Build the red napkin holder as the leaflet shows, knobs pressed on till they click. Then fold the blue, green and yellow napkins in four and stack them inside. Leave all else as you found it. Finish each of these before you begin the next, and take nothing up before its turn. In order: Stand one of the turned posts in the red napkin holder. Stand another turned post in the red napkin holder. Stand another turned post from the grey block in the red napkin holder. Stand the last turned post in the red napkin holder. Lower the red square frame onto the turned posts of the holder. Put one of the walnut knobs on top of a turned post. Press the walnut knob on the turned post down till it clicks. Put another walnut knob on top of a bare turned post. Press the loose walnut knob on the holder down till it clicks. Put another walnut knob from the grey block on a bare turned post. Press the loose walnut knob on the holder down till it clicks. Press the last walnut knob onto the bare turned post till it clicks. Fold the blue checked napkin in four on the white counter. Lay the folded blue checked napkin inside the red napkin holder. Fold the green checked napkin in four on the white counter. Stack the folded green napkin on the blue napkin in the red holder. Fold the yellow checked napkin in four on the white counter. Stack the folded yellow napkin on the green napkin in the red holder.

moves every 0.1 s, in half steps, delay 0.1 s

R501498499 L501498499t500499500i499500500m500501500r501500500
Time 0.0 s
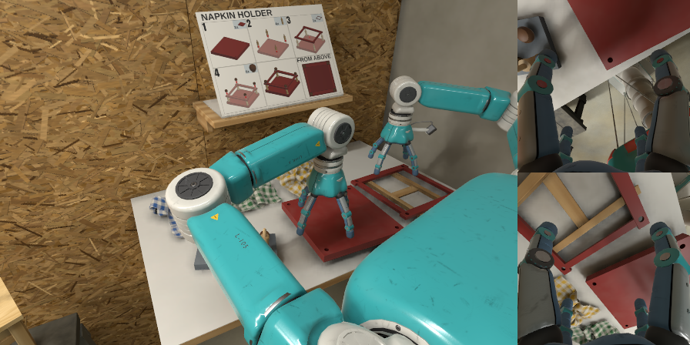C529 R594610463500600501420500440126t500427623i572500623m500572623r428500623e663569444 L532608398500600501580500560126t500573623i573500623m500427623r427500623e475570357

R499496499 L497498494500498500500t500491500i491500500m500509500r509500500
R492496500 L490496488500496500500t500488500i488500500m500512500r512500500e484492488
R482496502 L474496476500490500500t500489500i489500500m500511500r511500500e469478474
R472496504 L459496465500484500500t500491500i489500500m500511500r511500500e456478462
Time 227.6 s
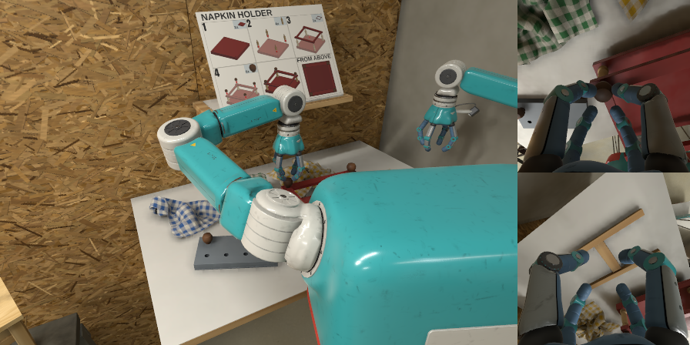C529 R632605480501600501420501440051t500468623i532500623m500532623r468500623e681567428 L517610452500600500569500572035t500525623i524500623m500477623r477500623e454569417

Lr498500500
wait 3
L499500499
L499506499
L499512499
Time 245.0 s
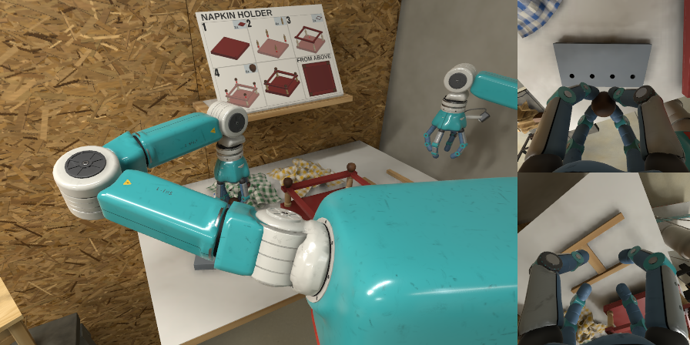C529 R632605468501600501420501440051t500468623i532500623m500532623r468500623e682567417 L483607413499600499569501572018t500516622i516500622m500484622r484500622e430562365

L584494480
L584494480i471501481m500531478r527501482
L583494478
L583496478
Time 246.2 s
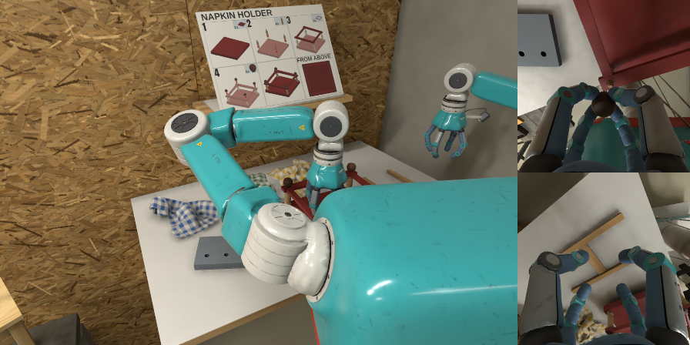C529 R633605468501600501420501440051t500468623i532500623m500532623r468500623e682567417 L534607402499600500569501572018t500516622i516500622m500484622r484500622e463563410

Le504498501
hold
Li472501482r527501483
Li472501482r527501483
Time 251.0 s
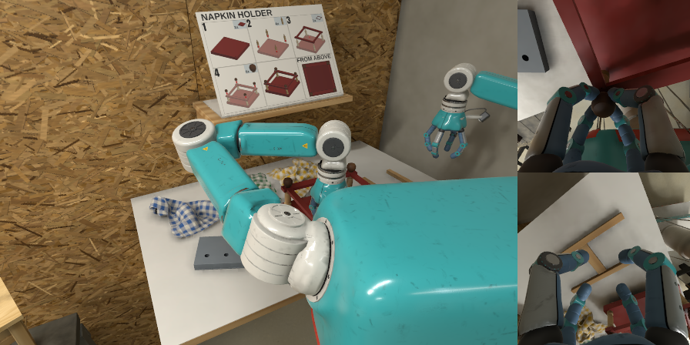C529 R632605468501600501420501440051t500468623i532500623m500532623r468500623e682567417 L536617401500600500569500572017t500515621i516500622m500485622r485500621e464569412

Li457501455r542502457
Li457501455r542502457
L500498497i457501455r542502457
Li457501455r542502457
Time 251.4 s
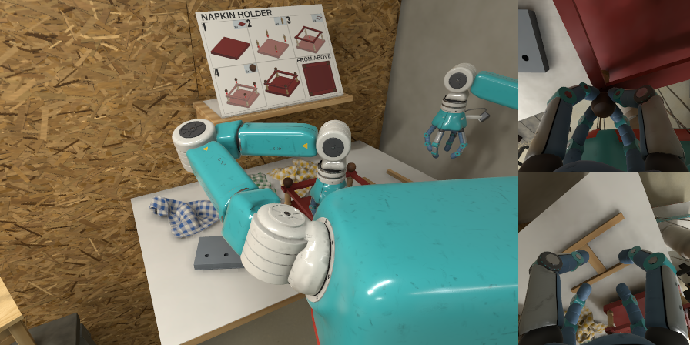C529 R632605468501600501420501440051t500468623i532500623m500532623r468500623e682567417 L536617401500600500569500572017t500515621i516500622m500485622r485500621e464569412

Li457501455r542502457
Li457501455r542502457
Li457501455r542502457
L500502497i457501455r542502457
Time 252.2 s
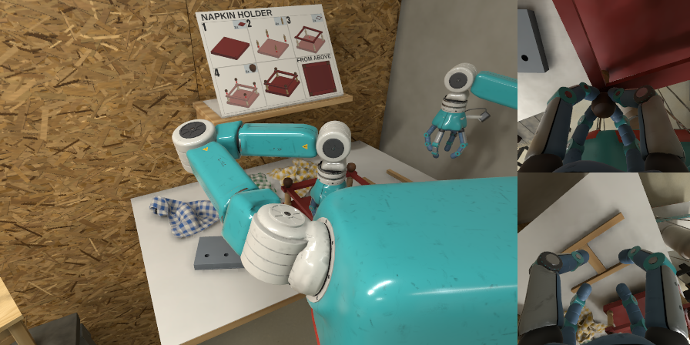C529 R632605468501600501420501440051t500468623i532500623m500532623r468500623e682567417 L536617401500600500569499572017t500515621i516500621m500485622r485500621e464569412

Lt500467472i457500454m500544452r542500454
L500512497
L500514497
hold
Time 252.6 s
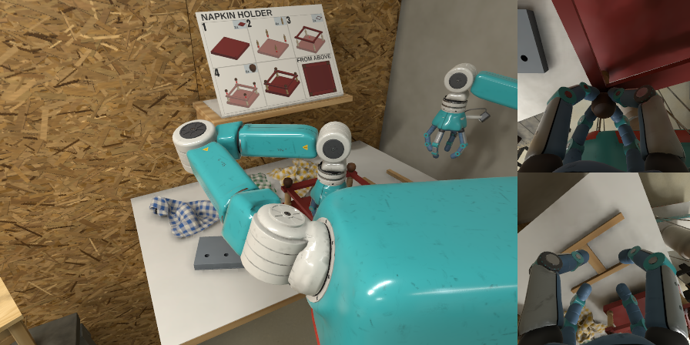C529 R632605468501600501420501440051t500468623i532500623m500532623r468500623e682567417 L536617401500600500569499572017t500515621i516500621m500485621r485500621e464569412

hold
hold
L499516499
hold
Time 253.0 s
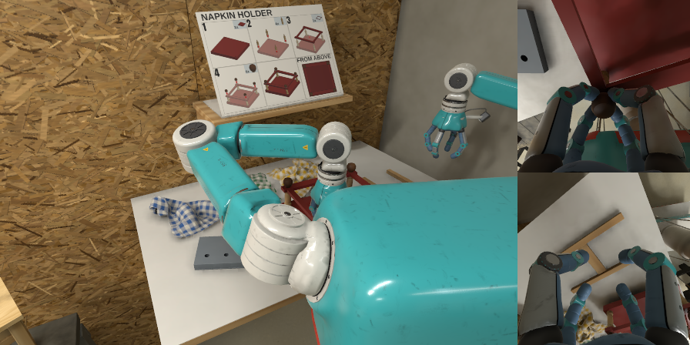C529 R632605468501600501420501440051t500468623i532500623m500532623r468500623e682567417 L536618401500600501569499572017t500515621i516500621m500485621r485500621e464569412

hold
L500512497
L498508496
L500504497
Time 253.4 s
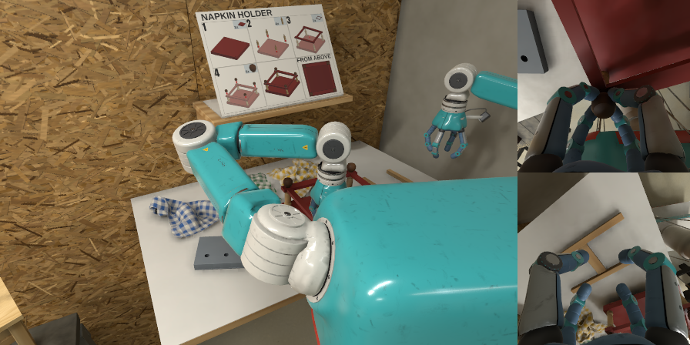C529 R632605468501600501420501440051t500468623i532500623m500532623r468500623e682567417 L536617401500600500569499572017t500515621i516500621m500485621r485500621e464569412

L500502497
L500500497
hold
L500500497
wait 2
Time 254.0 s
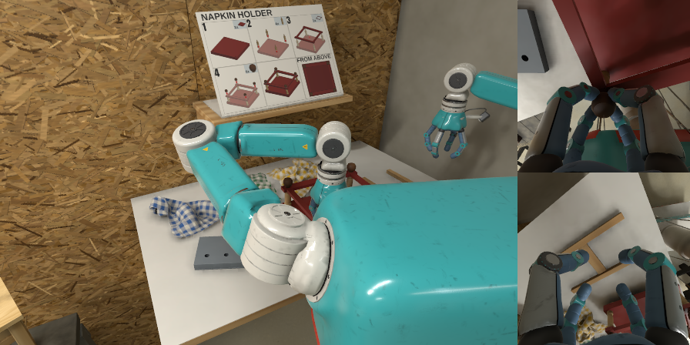C529 R632605468501600501420501440051t500468623i532500623m500532623r468500623e682567417 L536617401500600500569500572017t500516621i516500621m500485622r485500621e464569412

L500498497
L500496497
L501494499
L501494499
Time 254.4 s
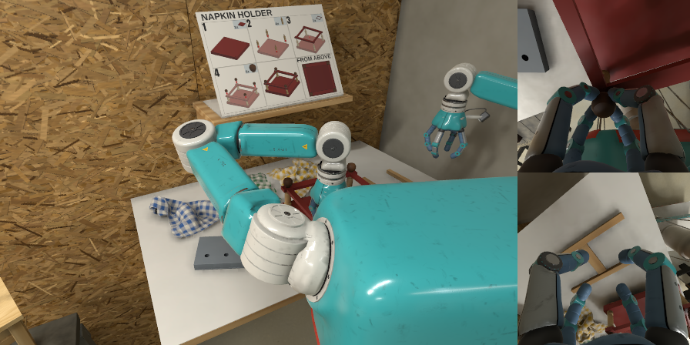C529 R632605468501600501420501440051t500468623i532500623m500532623r468500623e682567417 L536617401500600500569500572017t500516621i516500621m500485622r485500621e464569412

hold
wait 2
L500500497
L500504497
L500510497
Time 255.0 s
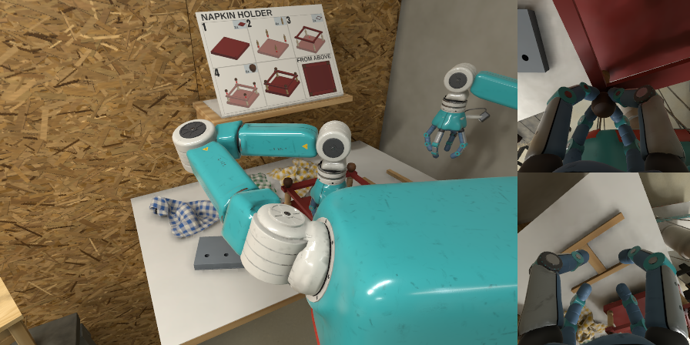C529 R632605468501600501420501440051t500468623i532500623m500532623r468500623e682567417 L536617401500600500569500572017t500516621i516500621m500485622r485500621e464569412

L500512497
L500514497
L500512497
hold
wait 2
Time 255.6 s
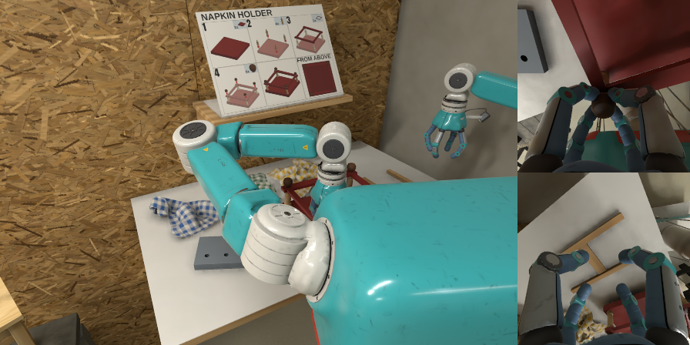C529 R632605468501600501420501440051t500468623i532500623m500532623r468500623e682567417 L536617401500600501569499572017t500515621i516500621m500485621r485500621e464569412

L498510496
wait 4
L499506499
L499502499
L500500497
L500498497
hold
hold
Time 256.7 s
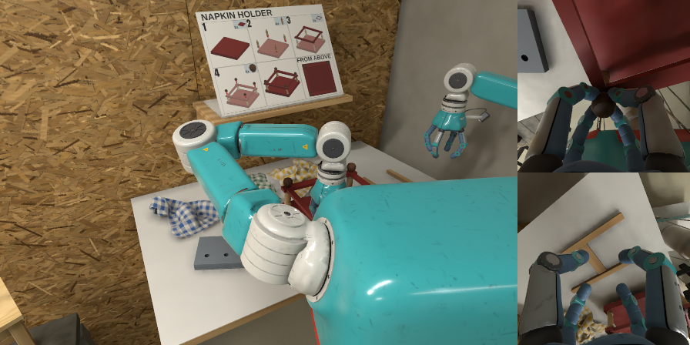C529 R632605468501600501420501440051t500468623i532500623m500532623r468500623e682567417 L536617401500600500569500572018t500516621i516500622m500484622r484500621e464569412

Lt500481488i472500481m500529480r527500481
Lt500500501i499500500m500501500r501500500
Lt500501500i501500500m500499500r499500500
Lt500502500i502500500m500498500r498500500
Lt500503499i502500499m500497499r498500499
Lt500508500i508500500m500491500r491500500
Lt500511501i511500501m500489501r489500501
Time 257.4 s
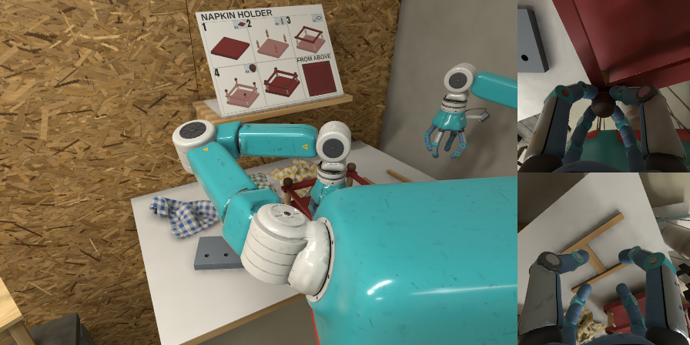C529 R632605468501600501420501440051t500468623i532500623m500532623r468500623e682567417 L536617401500600500569500572025t500520622i519500622m500481622r481500621e464569412

Lt500508501i509500501m500491501r491500501
Li505500501r495500501
Lt500501501
hold
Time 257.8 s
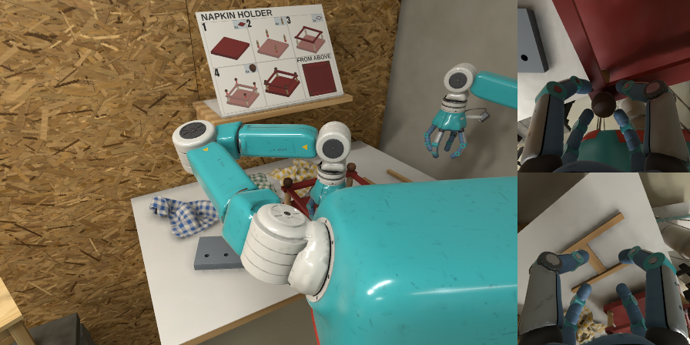C529 R632605468501600501420501440051t500468623i532500623m500532623r468500623e682567417 L536617401500600500569500572044t500529623i529500623m500471623r472500623e464569412

hold
L500490497
L500482497
L500472500
L499462501
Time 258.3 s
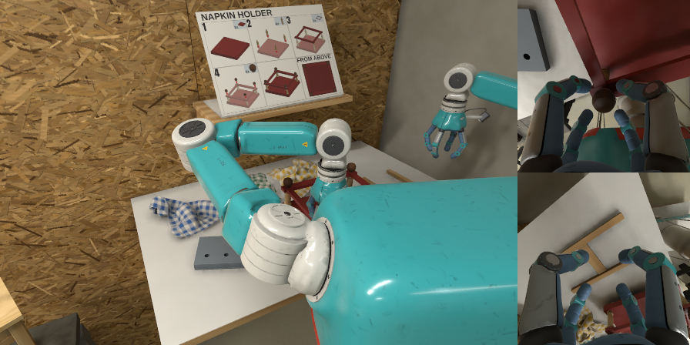C529 R632605468501600501420501440051t500468623i532500623m500532623r468500623e682567417 L536614401500600500569500572044t500529623i529500623m500471623r472500623e464567412

L490456507
L480458519499502501500
L465468533499504501500
L452476546500506500500
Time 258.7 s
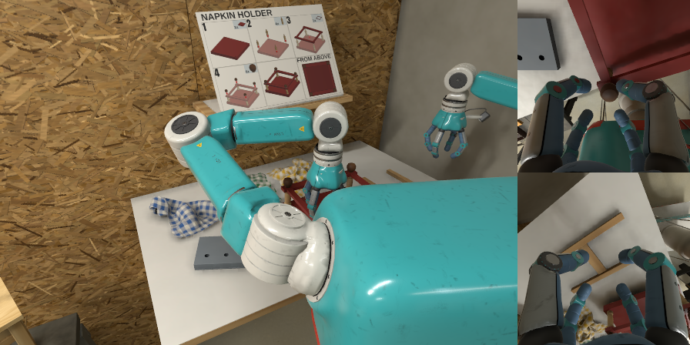C529 R632605468501600501420501440051t500468623i532500623m500532623r468500623e682567417 L533607404500600499570500571044t500529623i529500623m500471623r472500623e462564410

L444484555500508500500
L437488559501508501500
L436490561501508501500
L435490562500508500500
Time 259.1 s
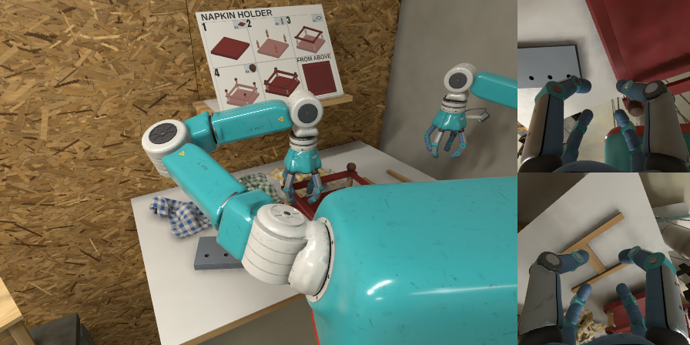C529 R632605468501600501420501440051t500468623i532500623m500532623r468500623e682567417 L520604417500600500574500568044t500529623i529500623m500471623r472500623e452565403

L436490563500508500500
L437490562501508501500
L444490555501508501500e485492481
L452490546501506501500e488480481
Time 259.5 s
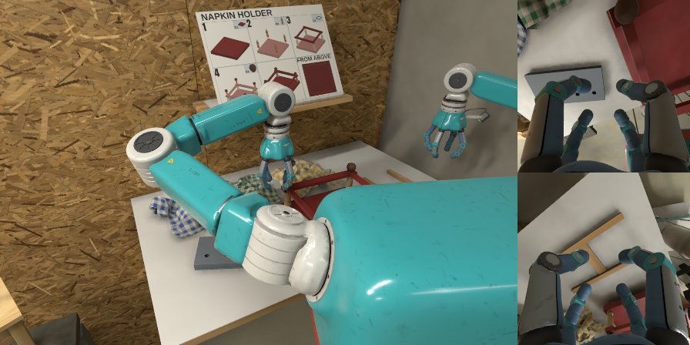C529 R632605468501600501420501440051t500468623i532500623m500532623r468500623e682567417 L506602431500600499578501563044t500529623i529500623m500471623r472500623e446567397

L466492531503504500500e494482486
L478496518e495498493
L490496507500502500500e500500500
hold
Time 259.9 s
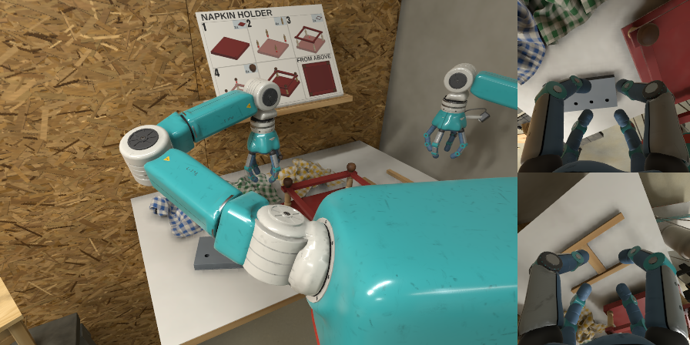C529 R632605468501600501420501440051t500468623i532500623m500532623r468500623e682567417 L499601437500600500579500561044t500529623i529500623m500471623r472500623e444565394

hold
hold
L509498502500498500500t500504500i504500500m500496500r495500500
L520498508500496500500t500508500i508500500m500492500r492500500
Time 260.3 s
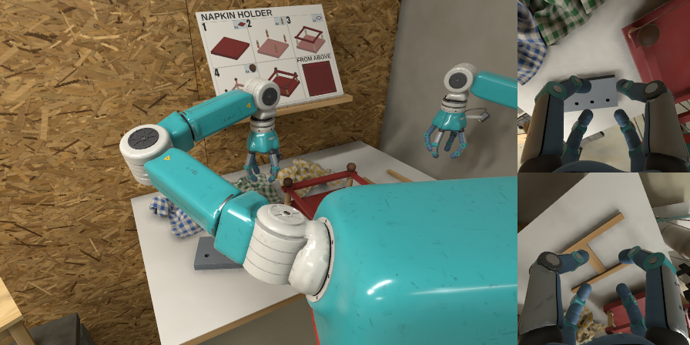C529 R632605468501600501420501440051t500468623i532500623m500532623r468500623e682567417 L500601438500600500579500561045t500529623i529500623m500471623r471500623e445564394

L539498517500492500500
L553498525500488500500
L568500533501486501500r497500500
L577500538501484501500
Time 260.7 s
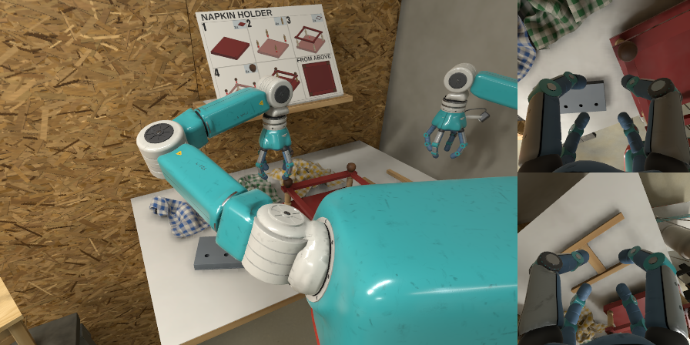C529 R632605468501600501420501440051t500468623i532500623m500532623r468500623e682567417 L509601442500600500575501566059t500536623i536500623m500464623r464500623e450565400

L581498539501482499500
L579500538501482499500
L581500536500484500500
L582498538500484500500
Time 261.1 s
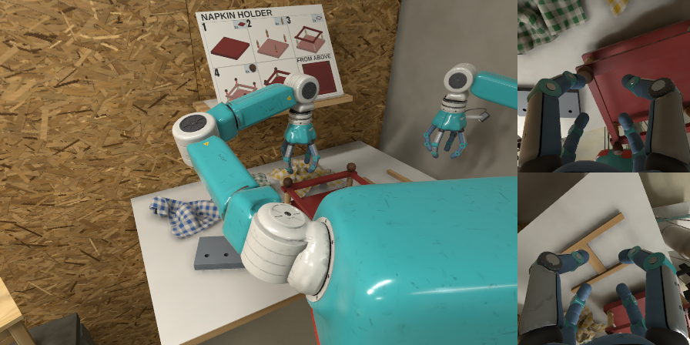C529 R632605468501600501420501440051t500468623i532500623m500532623r468500623e682567417 L529602452500600499565501576060t500537623i536500623m500463623r463500623e469565414

L581500539503482500500
L579500538503482500500
L579500538500484500500
L582498538500484500500
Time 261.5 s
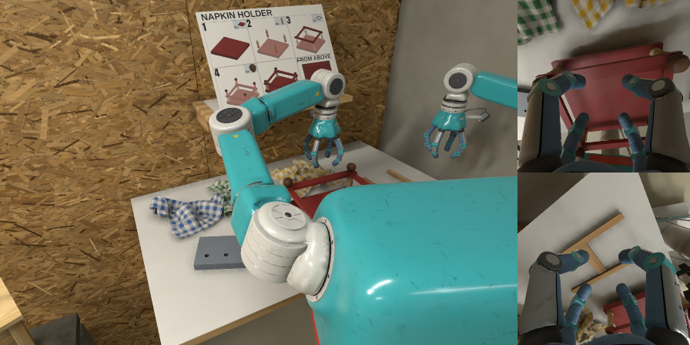C529 R632605468501600501420501440051t500468623i532500623m500532623r468500623e682567417 L546602461500600499554501584060t500537623i536500623m500463623r463500623e488564421

L579498538503484500500
L576500535503484500500
L565504530501486499500
L552508523501488499500
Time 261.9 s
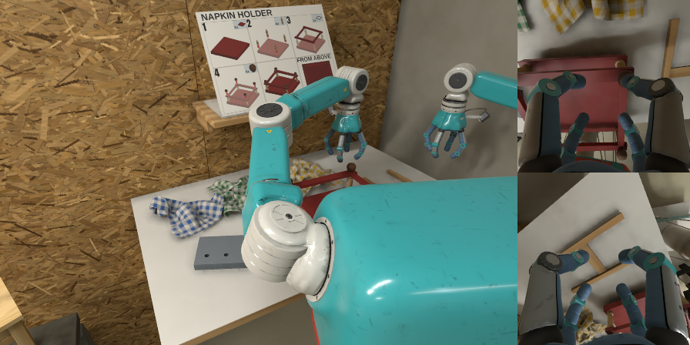C529 R633605468501600501420501440051t500468623i532500623m500532623r468500623e682567417 L563603469500600500544500590060t500537623i536500623m500463623r463500623e509563422

L532512516
L517510508500496500500
L506508503
L501506499
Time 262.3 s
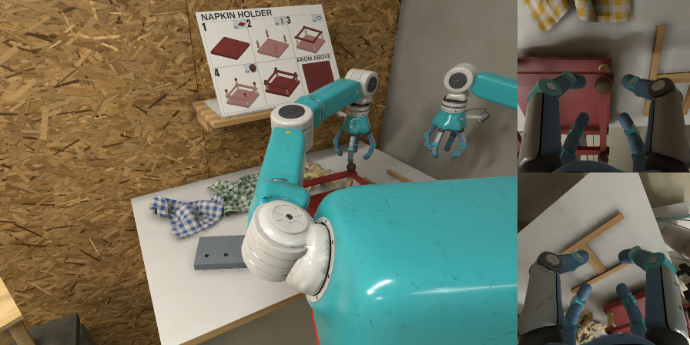C529 R632605468501600501420501440051t500468623i532500623m500532623r468500623e682567417 L568605471500600499541501591060t500537623i536500623m500463623r463500623e516565421

hold
hold
hold
L500502497
L500508497
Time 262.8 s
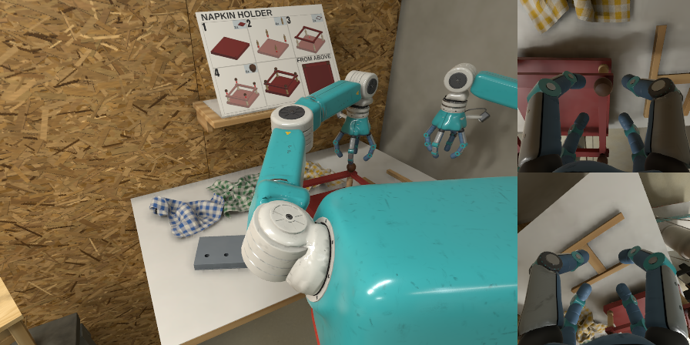C529 R632605468501600501420501440051t500468623i532500623m500532623r468500623e682567417 L568606471500600500541500591060t500537623i536500623m500463623r463500623e516565421

L498516496
L498522496503500500500
L498520496
L498512496
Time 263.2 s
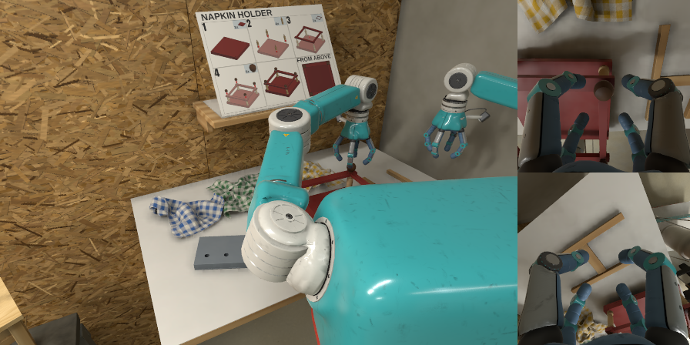C529 R632605468501600501420501440051t500468623i532500623m500532623r468500623e682567417 L567611471500600501541499591060t500537623i536500623m500463623r463500623e514568422

L500504497
hold
hold
hold
L500502497
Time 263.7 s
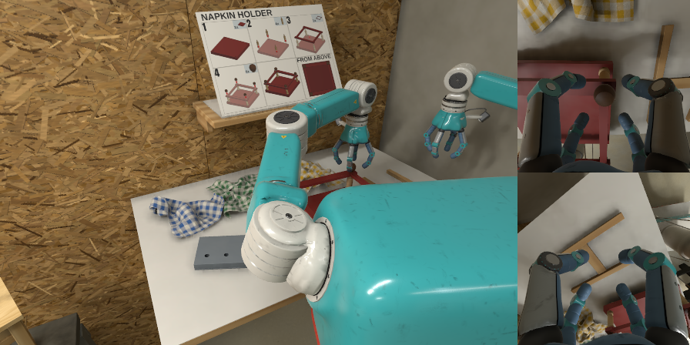C529 R632605468501600501420501440051t500468623i532500623m500532623r468500623e682567417 L567612471500600501541499591060t500537623i536500623m500463623r463500623e514568422

L500506497
L500508500
L500508500
L500510497
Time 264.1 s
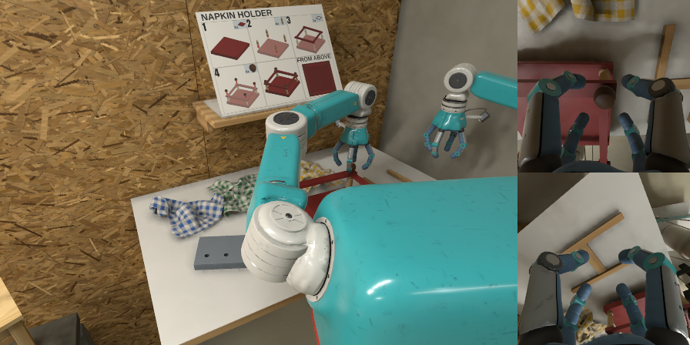C529 R632605468501600501420501440051t500468623i532500623m500532623r468500623e682567417 L567614471500600501541499591060t500537623i536500623m500463623r463500623e513569422

L500510497
L500508497
L501508499500502500500
L501508499
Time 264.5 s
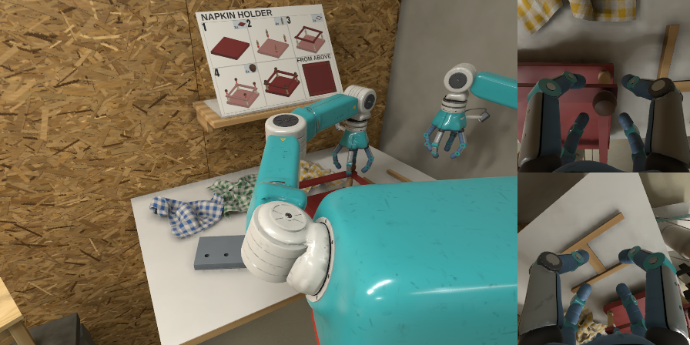C529 R632605468501600501420501440051t500468623i532500623m500532623r468500623e682567417 L567616471500600501541499591060t500537623i536500623m500463623r463500623e513571423

L500508497
L500508497
L500508497
L501508499
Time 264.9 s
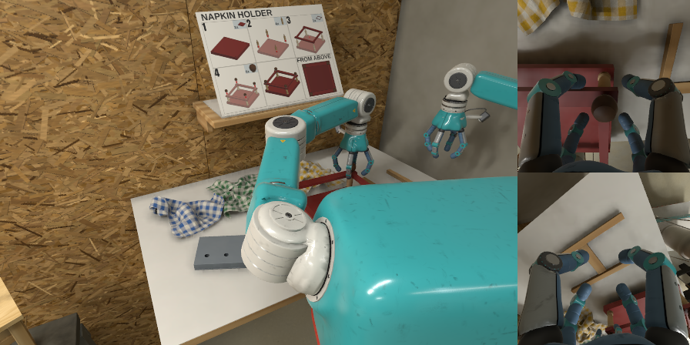C529 R632605468501600501420501440051t500468623i532500623m500532623r468500623e682567417 L567619471500600501541499591060t500537623i536500623m500463623r463500623e513572423

L500508500
L499508499
L500508497
L500508497
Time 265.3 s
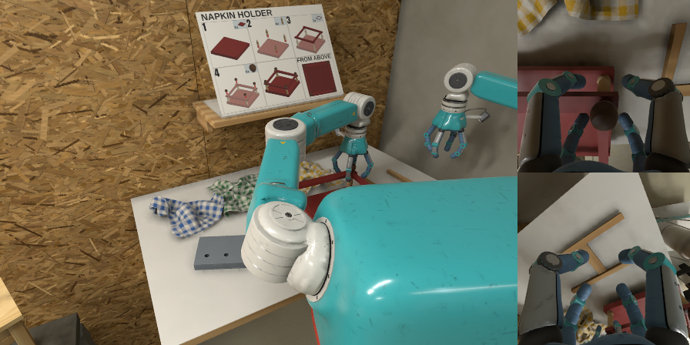C529 R632605468501600501420501440051t500468623i532500623m500532623r468500623e682567417 L567622471500600501541499591060t500537623i536500623m500463623r463500623e512573423

L500510497
L500510497
L501508499497500500500
L501508499
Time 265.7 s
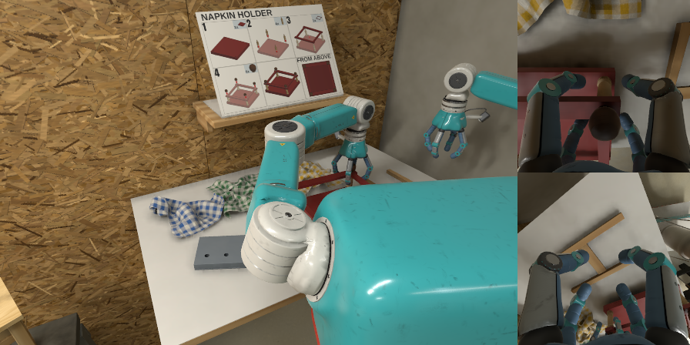C529 R632605468501600501420501440051t500468623i532500623m500532623r468500623e682567417 L567624471500600500541500591060t500537623i536500623m500463623r463500623e513575423

L500508500500500500500
L499508499
L500506497
L500508497
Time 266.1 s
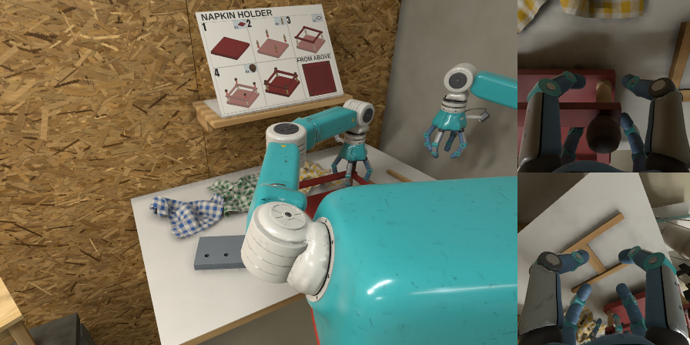C529 R632605468501600501420501440051t500468623i532500623m500532623r468500623e682567417 L567626471500600500541500591060t500537623i536500623m500463623r463500623e513576423

L500508497
L499504499
hold
hold
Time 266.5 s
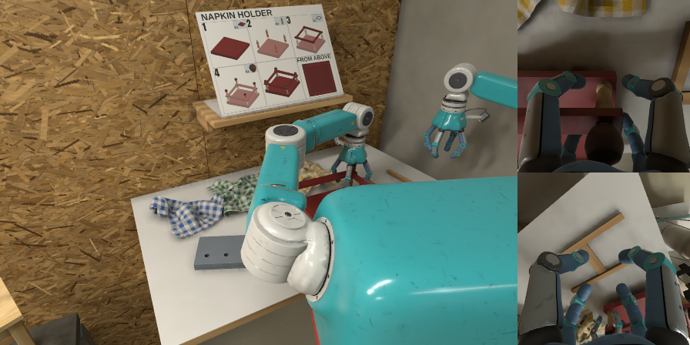C529 R632605468501600501420501440051t500468623i532500623m500532623r468500623e682567417 L567628471500600500541500591060t500537623i536500623m500463623r463500623e513577423

hold
Lt500491500i492500500m500508500r508500500
Lt500488500i488500500m500512500r512500500
Lt500487500i488500500
Lt500487500i488500500m500512500r512500500
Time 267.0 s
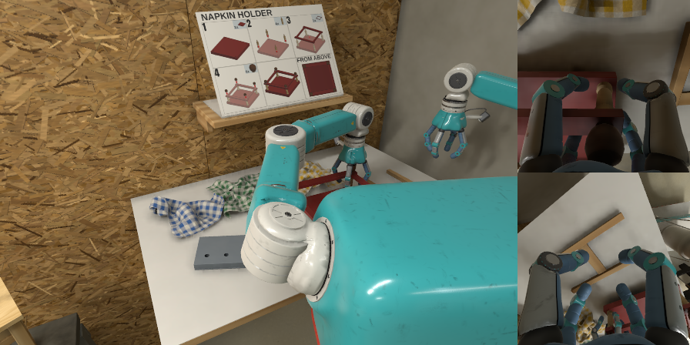C529 R632605468501600501420501440051t500468623i532500623m500532623r468500623e682567417 L567628471500600500541500591041t500526623i528500623m500472623r472500623e513577423

Lt500487500i488500500m500512500r512500500
Lt500493500i488500500m500512500r512500500
Lt500496500i495500500m500505500r505500500
Lt500501499i494500500m500506500r505500500
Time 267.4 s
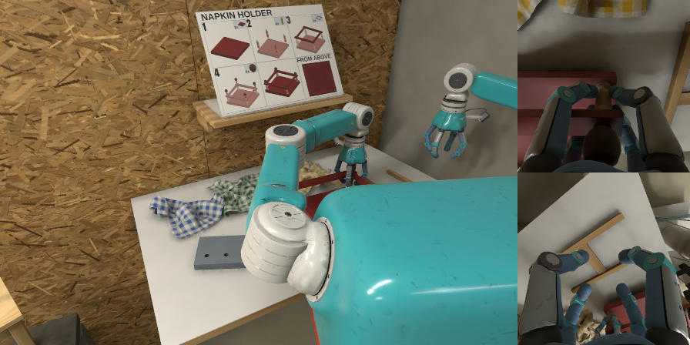C529 R632605468501600500420501440051t500468623i532500623m500532623r468500623e682567417 L567628471500600500541500591020t500517624i517500624m500484623r483500623e513577423

Lt500490495i489500494m500510495r510500495
Lt500476486i470500479m500529480r529500480
Lt500468477i461500465m500537466r538500466
Lt500474484i467500475m500531476r531500476
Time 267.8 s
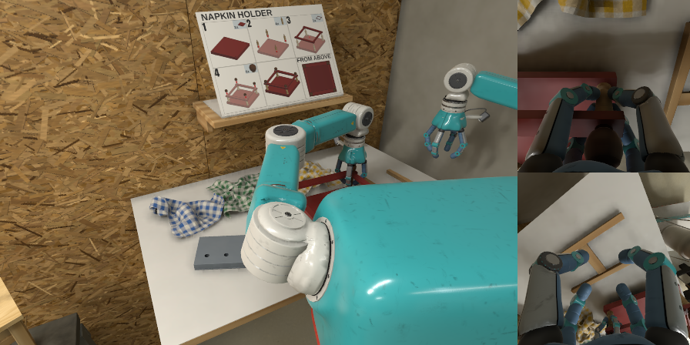C529 R632605468501600500420501440051t500468623i532500623m500532623r468500623e682567417 L567629471500600500541500591015t500515623i515500622m500486622r486500622e513577423

Li468500476
hold
Lt500473481i465500471m500534472r534500473
Lt500470477i462500466m500537467r536500467
Lt500471478i463500467m500536468r536500469
Lt500469476i461500464m500537465r537500466
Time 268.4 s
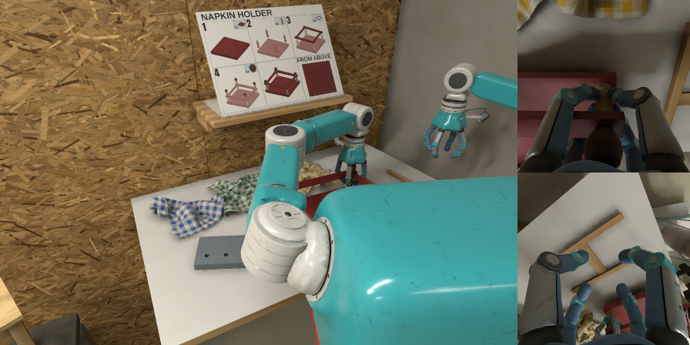C529 R632605468501600500420501440051t500468623i532500623m500532623r468500623e682567417 L567629471500600500541500591014t500514623i514500622m500486622r486500622e513577423

L500494497t500474481i466500472m500533473r532500474
Lt500475484i468500475m500531476r531500477
L500492497
Lt500475483i467500474r531500476
hold
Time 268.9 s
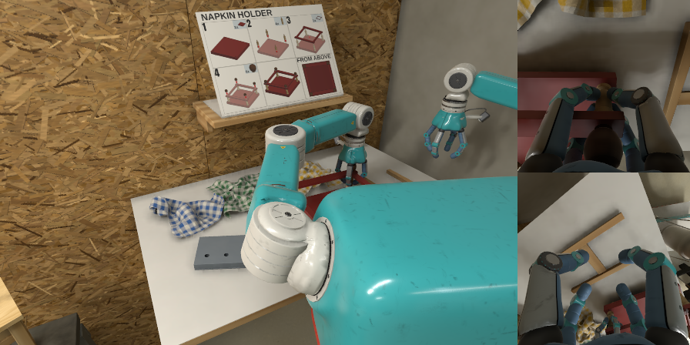C529 R632605468501600501420501440051t500468623i532500623m500532623r468500623e682567417 L567628471500600500541500591015t500515623i514500622m500486622r486500622e513577423

hold
hold
Li468500475r531500477
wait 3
L501494499
hold
hold
L499496499
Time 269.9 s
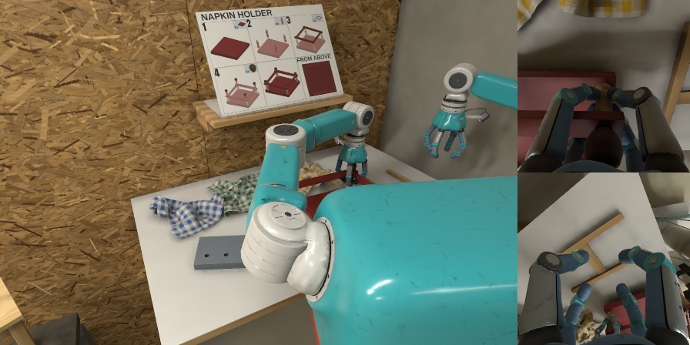C529 R632605468501600501420501440051t500468623i532500623m500532623r468500623e682567417 L567628471500600500541500591015t500515623i514500622m500486622r486500622e513577423

hold
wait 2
L500492497
L500490497
L501488499
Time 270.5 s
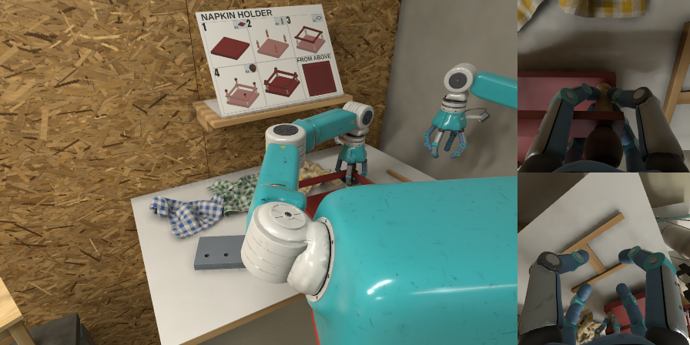C529 R632605468501600500420501440051t500468623i532500623m500532623r468500623e682567417 L567627471500600500541500591015t500515623i514500622m500486622r486500622e513576423

L501488499
L500488497
L499488499t500474482i466501472m499532474r532501475
L500486500t500471478i463501467m499535469r535501470
